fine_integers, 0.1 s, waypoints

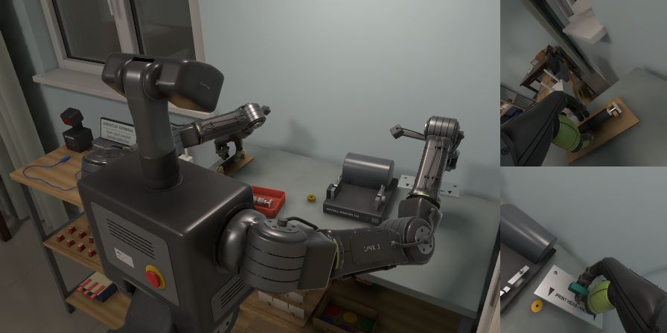R 687 -264 133, 0 -1 -100, 98 18 0, 8, tips 15 35 124, 25 57 126, 9 58 125, -10 40 60, -19 35 60. L 606 380 45, 0 8 -100, 6 -100 -8, 26, tips 15 -26 124, 24 -67 125, 6 -67 125, -10 -40 66, -22 -40 59. Base. Camera -386 -548 814, 65 56 -51, 62 -79 -6
68688,-26441,13298,20060,24103,-28,797,1530,3473,12399,2470,5746,12567,900,5794,12538,-983,4038,5963,-1883,3509,6006,60640,37991,4480,-30650,-881,-31,2558,1483,-2622,12401,2353,-6687,12517,639,-6673,12524,-979,-4009,6610,-2177,-3955,5949,0,0,0

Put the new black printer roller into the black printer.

68690,-26480,13332,20063,24104,-39,0,1897,6292,11121,2130,4345,12017,560,4254,11758,-1005,4046,5907,-1820,3585,5999,60635,38010,3523,-30654,-902,9,1653,1487,-3084,12400,2351,-6146,12515,640,-6036,12524,-982,-4007,6617,-2164,-3956,5958,5,-4,-4
